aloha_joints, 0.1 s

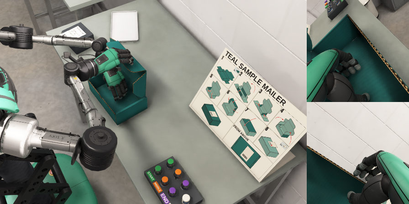R joints 77 40 -94 126 -6 -81 93, 503 -31 1052, 64 6 -77, 77 6 64, 36, tips 15 21 124, 21 70 125, 4 74 125, -12 73 122, -27 75 109. L joints 44 26 -53 82 75 -68 -55, 466 26 837, 1 0 -100, 0 100 0, 52, tips 15 -13 124, 21 -80 125, 4 -80 125, -12 -81 122, -27 -83 109. Torso joints 316. Base. Camera 166 -848 1947, 30 53 -79, 86 -51 -1
[0.761, 0.450, -0.916, 1.429, 1.312, -1.191, -0.960, 0.54, 0.015, -0.013, 0.124, 0.021, -0.080, 0.125, 0.004, -0.080, 0.125, -0.012, -0.081, 0.122, -0.027, -0.083, 0.109, 1.340, 0.704, -1.635, 2.203, -0.099, -1.419, 1.615, 0.37, 0.015, 0.021, 0.124, 0.021, 0.070, 0.125, 0.004, 0.074, 0.125, -0.012, 0.073, 0.122, -0.027, 0.075, 0.109, 0.316, 0.000, 0.000, 0.000]

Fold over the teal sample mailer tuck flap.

[0.751, 0.444, -0.926, 1.399, 1.306, -1.182, -0.981, 0.59, 0.014, -0.011, 0.124, 0.022, -0.084, 0.126, 0.003, -0.080, 0.125, -0.012, -0.080, 0.122, -0.027, -0.083, 0.109, 1.380, 0.713, -1.597, 2.244, -0.020, -1.448, 1.576, 0.37, 0.015, 0.021, 0.124, 0.021, 0.071, 0.125, 0.004, 0.073, 0.125, -0.012, 0.073, 0.121, -0.028, 0.075, 0.109, 0.315, 0.000, 0.000, 0.000]
